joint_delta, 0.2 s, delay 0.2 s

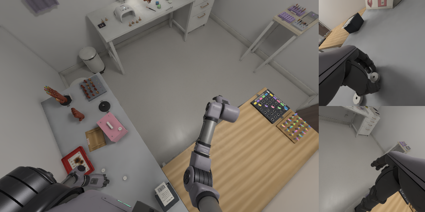R joints 20 -12 81 -13 -64 2, 597 -185 315, 0 0 -100, 100 0 0, 96, tips 15 -12 123, 26 105 124, 5 106 125, -16 106 122, -40 102 103. L joints -41 22 62 93 -48 -146, -101 328 21, 0 0 -100, -19 98 0, 33, tips 15 -23 124, 23 -71 126, 5 -71 125, -11 -40 66, -27 -38 59. Torso joints 745. Base. Camera 212 21 1052, 34 14 -93, 38 -93 0

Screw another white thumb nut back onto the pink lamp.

R500500500501500500500 L510497485499498494499t500498500i500503499m500502500r500500499l500499500 B500500500
